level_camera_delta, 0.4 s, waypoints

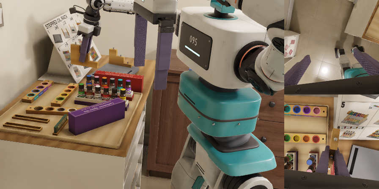R -228 495 1458, -20 98 6, 28 0 96, 13. L 31 263 713, 0 100 0, -31 0 95, 128. Base. Camera 631, 2 41 91, 100 -6 0

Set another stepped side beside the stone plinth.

R552528575500506500487 L500500500500500500500 B500500500
